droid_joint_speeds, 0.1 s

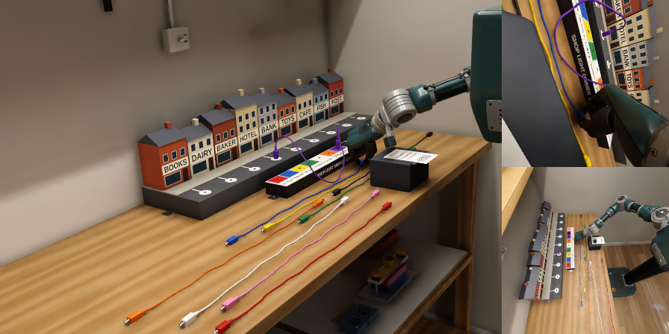R joints 49 66 -74 103 23 -48 29, 563 -330 15, 20 -45 -87, 92 40 1, 0, tips 14 37 123, 16 58 125, 7 45 63, -10 42 56, -22 42 51. Torso joints 694. Base. Camera -221 1047 550, 62 -71 -32, -77 -64 -8

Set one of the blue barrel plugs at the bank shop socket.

[0.02, 0.09, 0.13, 0.14, 0.02, -0.09, 0.20, 1.00, 0.000, 0.000, 0.000, 0.000, 0.000, 0.000, 0.000, 0.000, 0.000, 0.000, 0.000, 0.000, 0.000, 0.000, 0.000, 0.000, 0.000, 0.000, 0.00]
